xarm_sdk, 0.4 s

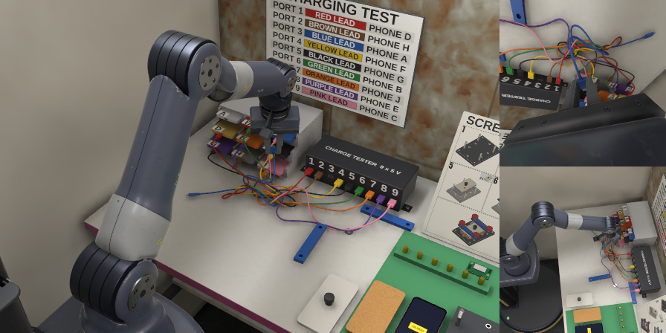R 622 43 157, 16 13 -98, -58 81 1, 15. Base. Camera -325 -537 980, 65 44 -62, 55 -83 -2
arm.set_servo_cartesian([621.6, 42.8, 157.2, 179.5, 12.0, -144.7])
arm.set_gripper_position(114)
base.move(0.0, 0.0, 0.0)

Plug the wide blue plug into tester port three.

arm.set_servo_cartesian([672.6, -34.5, 118.2, 180.1, 15.5, -167.6])
arm.set_gripper_position(1)
base.move(0.2, 0.0, 0.0)
